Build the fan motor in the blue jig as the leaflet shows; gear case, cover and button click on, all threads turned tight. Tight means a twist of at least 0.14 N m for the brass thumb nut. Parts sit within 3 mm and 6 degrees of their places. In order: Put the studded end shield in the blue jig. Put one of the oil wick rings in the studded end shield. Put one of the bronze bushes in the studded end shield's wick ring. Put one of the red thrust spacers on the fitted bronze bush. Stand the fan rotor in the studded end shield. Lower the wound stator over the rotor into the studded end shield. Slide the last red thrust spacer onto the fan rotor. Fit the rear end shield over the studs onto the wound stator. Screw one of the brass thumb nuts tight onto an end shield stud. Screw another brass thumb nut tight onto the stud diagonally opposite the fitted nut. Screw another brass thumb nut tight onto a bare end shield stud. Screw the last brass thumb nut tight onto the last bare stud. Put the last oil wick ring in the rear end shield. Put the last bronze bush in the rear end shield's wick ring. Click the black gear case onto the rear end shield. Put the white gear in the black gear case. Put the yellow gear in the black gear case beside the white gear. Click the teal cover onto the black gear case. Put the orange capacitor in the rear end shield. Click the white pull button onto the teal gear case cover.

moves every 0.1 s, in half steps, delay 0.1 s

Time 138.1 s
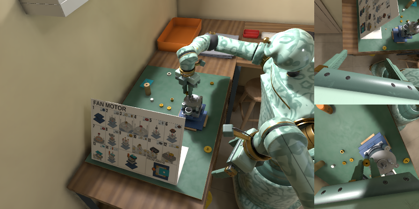C546 R518688445500600500576500435030e552654506 L534652335459586530559500581110e591652276

R500498500500420500500
R500498502500394500500
R502498502500380500500
R502498500500376500500e506480503
R500498500500376500500
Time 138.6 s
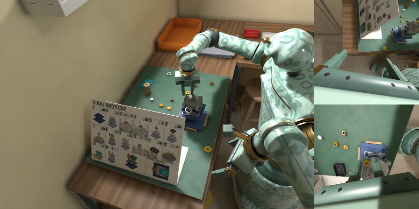C546 R518688445500600501600500510029e554649506 L534652335459586530559500581110e591652276

R500500500498376500500
R502498500498376500500
R502498500500376500500
R502498500500378500500
R502500498500376500500
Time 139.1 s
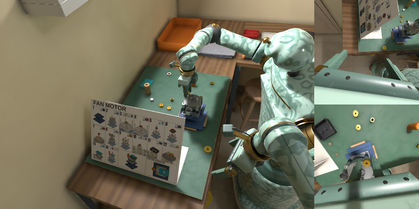C546 R518688445500600500535499594029e555644507 L534652335459586530559500581110e591652276

R500500500500376500500
R500498500500376500500
R502498500498378500500
R502498500498376500500
R502500500500378500500
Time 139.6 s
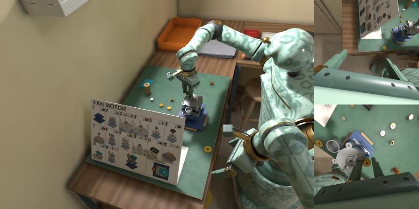C546 R518688445500600500432500573029e557639506 L534652335459586530559500581110e591652276

R500498500500376500500
R500498500500376500500e502492498
R502498500500378500500
R502500500500376500500
R500498500500376500500
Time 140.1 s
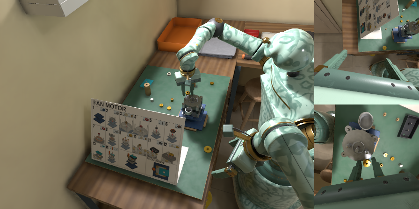C546 R518688445500600501404500472029e558636506 L534652335459586530559500581110e591652276

R502498500500376498500
R500498500500378500500
R502500500500376500500
R502500500500386500500
R500498500500426498500
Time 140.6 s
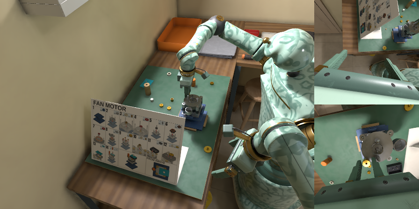C546 R518688445500600501482501402029e559633505 L534652335459586530559500581110e591652276

R500498500500470498500
hold
hold
R502500500500516502471
R502500500500538502500
